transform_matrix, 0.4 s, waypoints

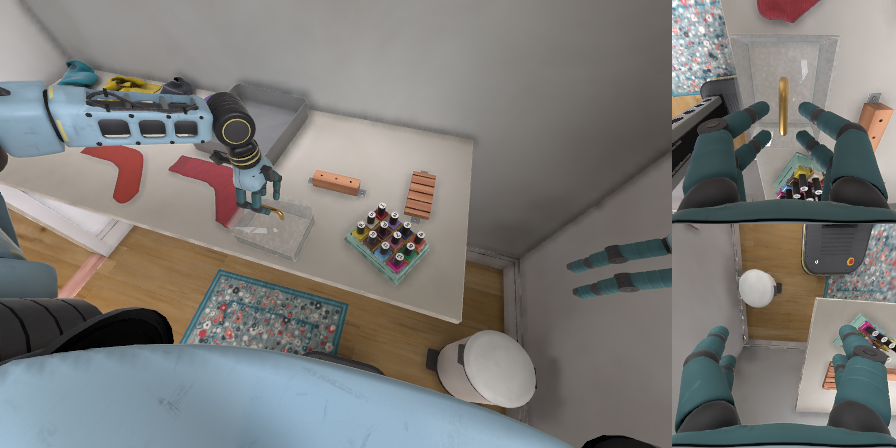R 315 -367 292, 0 0 -100, 0 100 0, 112, tips 19 -66 131, 19 66 131, -19 66 131, -19 -66 131. L 441 249 142, 0 -1 -100, 99 -13 0, 29, tips 19 23 131, 19 -23 131, -19 -22 131, -19 22 131. Base. Camera 119 -12 636, 51 14 -85, 23 -97 -2
right matrix: -1.000 -0.001 -0.005 0.315 -0.001 1.000 0.002 -0.367 0.005 0.002 -1.000 0.292; gripper: 0.112; thumb: 0.019 -0.066 0.131; index: 0.019 0.066 0.131; middle: -0.019 0.066 0.131; ring: -0.019 -0.066 0.131
left matrix: 0.131 0.991 -0.002 0.441 0.991 -0.131 -0.006 0.249 -0.006 -0.001 -1.000 0.142; gripper: 0.029; thumb: 0.019 0.023 0.131; index: 0.019 -0.023 0.131; middle: -0.019 -0.022 0.131; ring: -0.019 0.022 0.131
base: 0.000 0.000 0.000

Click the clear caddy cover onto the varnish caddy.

left matrix: 0.132 0.991 -0.003 0.441 0.991 -0.132 -0.007 0.250 -0.007 -0.002 -1.000 0.103; gripper: 0.016; thumb: 0.019 0.015 0.131; index: 0.019 -0.016 0.131; middle: -0.019 -0.014 0.131; ring: -0.019 0.014 0.131
